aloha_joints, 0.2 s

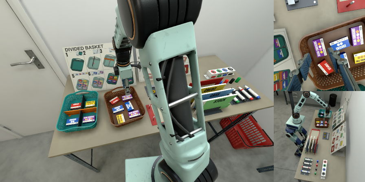R joints -31 25 -15 105 8 52 89, 475 152 96, -1 0 -100, -97 -23 1, 49. Torso joints 332. Base. Camera -2 128 615, 66 -6 -75, -9 -100 0
[-0.539, 0.438, -0.263, 1.828, 0.140, 0.903, 1.552, 0.36, 0.332, 0.000, 0.000, 0.000]

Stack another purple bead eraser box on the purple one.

[-0.529, 0.469, -0.250, 1.870, 0.160, 0.819, 1.535, 0.32, 0.332, 0.000, 0.000, 0.000]
